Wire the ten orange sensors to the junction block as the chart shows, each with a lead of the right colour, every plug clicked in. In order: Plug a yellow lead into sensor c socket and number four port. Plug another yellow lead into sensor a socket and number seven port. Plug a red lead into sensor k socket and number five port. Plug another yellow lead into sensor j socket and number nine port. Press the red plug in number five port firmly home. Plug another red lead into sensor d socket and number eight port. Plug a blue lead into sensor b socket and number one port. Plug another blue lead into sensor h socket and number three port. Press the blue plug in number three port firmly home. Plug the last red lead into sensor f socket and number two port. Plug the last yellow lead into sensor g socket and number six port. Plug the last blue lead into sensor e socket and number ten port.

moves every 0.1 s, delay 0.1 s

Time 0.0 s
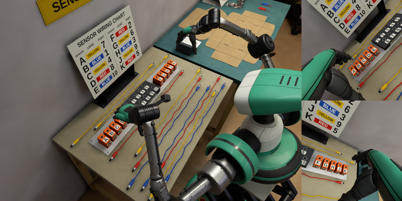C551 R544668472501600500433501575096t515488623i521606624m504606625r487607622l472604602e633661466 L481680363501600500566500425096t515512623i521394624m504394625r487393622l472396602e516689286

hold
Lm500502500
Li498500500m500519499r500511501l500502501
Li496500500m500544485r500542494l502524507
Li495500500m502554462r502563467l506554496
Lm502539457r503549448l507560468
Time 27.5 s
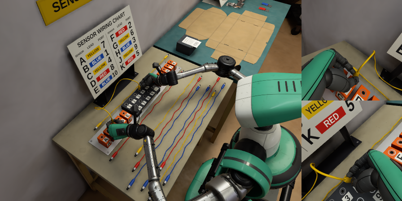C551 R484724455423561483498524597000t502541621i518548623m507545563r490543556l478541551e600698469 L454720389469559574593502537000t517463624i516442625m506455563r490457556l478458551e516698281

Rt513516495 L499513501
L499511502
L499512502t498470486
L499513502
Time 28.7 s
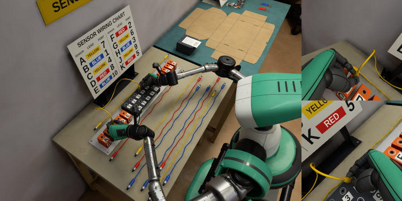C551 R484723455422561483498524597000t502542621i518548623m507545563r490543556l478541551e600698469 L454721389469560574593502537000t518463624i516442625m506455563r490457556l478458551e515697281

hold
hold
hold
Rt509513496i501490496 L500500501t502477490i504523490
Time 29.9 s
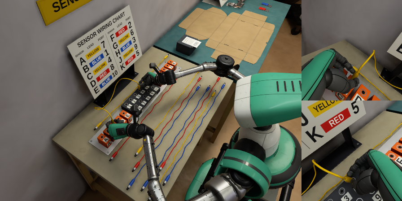C551 R484722455432572487498515599000t503536622i518555623m507544564r490543556l478541551e595693466 L454720390469561573593502537008t516469625i516437626m506455564r490458557l478459551e515697282

R499494498511498485500t508496502m500499506r500499504 Lm500501504r500501507l500501504
R499496499509498487500t505499501i498503501m500501504r500499506 Lm500501506l501502504
R499497499507499490500t503499500m500501503r500499505l500500502 Lm500500505r500500504l501502503
R499498500504500494500t502500500r500499503 Lm500500505r500500502l501501503
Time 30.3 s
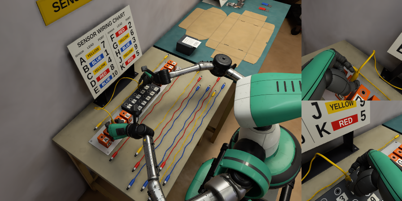C551 R484721454447585497497502600010t513529624i516564626m507544571r490541563l479539556e589689460 L454720389469561573593502537011t515472625i515434626m507457570r490460564l479461556e515697282

Rm500500502r500500502l500500502
Rt501500500 Lr500500501
R501500500l501500502 Ll500499501
hold
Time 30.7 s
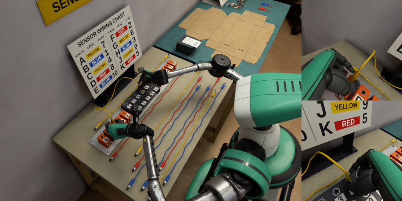C551 R484720454450587499497500600010t515529624i515565626m507544574r490540566l478539558e588688459 L454720390469561573593502537011t515472625i515435626m507457574r490460566l479462559e515697282

R499500497
R498500496
R498500496
hold
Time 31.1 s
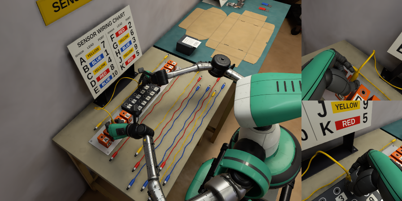C551 R483720453450587499497500600010t515529624i515565626m507544574r490540566l479539559e587688458 L454720389469561573593502537011t515472625i515435626m507457574r490460566l479461559e515697282

hold
hold
Rt500504500i501493499
R500499500
Rt500504500i501494500
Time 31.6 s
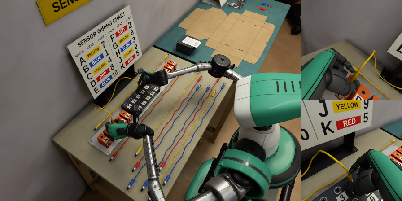C551 R483720453450587499498500600005t515532624i516560625m507544574r490540566l479539559e587688458 L454720389469561573593502537011t515472625i515435626m507457574r490460566l479461559e515697282

Rt500504500i500501500
Rt500504500
R500500500t501503499i501494498
Rt501510496i502483495m500500498r500500497l500500498
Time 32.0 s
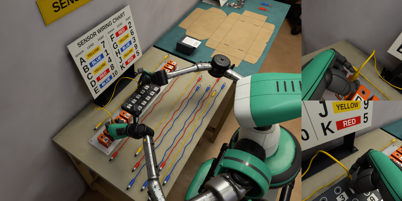C551 R483720453450587499497500600002t515535624i516560625m507544574r490540566l479539559e587688458 L454720389469561573593502537011t515472625i515435626m507457574r490460566l479461559e515697282

Rt502519492i504476490m500500497
Rt502522491i504478490m500500497r500500497l501500497
Rt502523491m500500497r500500497
Rm500500497r500500497l501501497
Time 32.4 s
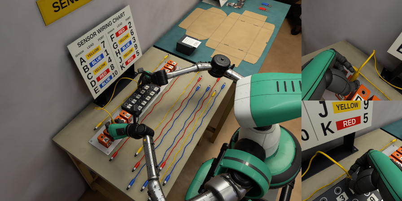C551 R483720453450587499498500600000t515535624i518556625m507544570r490540562l479539556e587688458 L454720389469561573593502537011t515472625i515435626m507457574r490460566l479461559e515697282

Rm500500497r500500497
R500501500t503522491m500500497r500500497l500500498
Rm500500497l500500498
R500502500m500500497r500501497l500500498
hold
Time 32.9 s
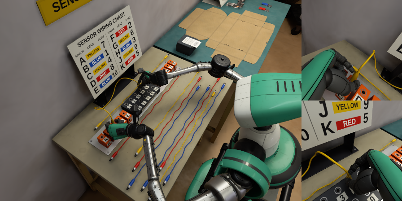C551 R483720453450587499498500600000t515535623i518556625m507544566r490540559l479540553e587688458 L454720389469561573593502537011t515472625i515435626m507457574r490460566l479461559e515697282

R500503500i502479490m500501498l500501499
R500504501
Rt504522492r499501499l500501499
R500505500
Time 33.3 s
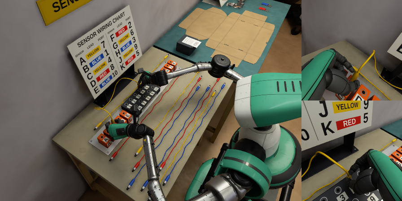C551 R483720453450587499497500600001t515535623i516556625m507545563r490541557l479541552e587688458 L454720389469561574593502537011t515472625i515435626m507457574r490460566l479461559e515697282

hold
R499505500
hold
hold
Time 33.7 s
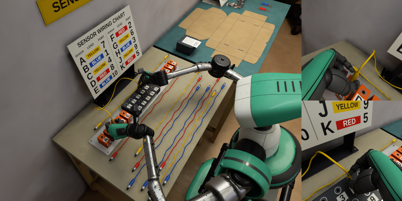C551 R483721453450586499497500600001t515534624i516556625m507545563r490542556l478541551e587688458 L454720389469561573593502537011t515472625i515435626m507457574r490460566l479461559e515697282

hold
R500504500
Rt504528488i505475488m500500499r500501499l500501500
R501505501t504529487i505474487
R501505502
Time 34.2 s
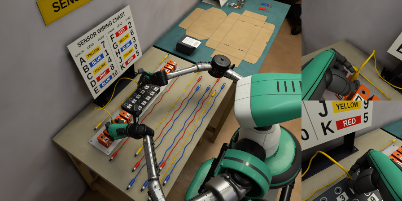C551 R483721453450586499498500600001t516535624i516556625m507545563r490543556l478542551e587688458 L454720389469561574593502537011t515472625i515435626m507457574r490460566l479461559e515697282

R501507502
hold
R500508501
R500509501
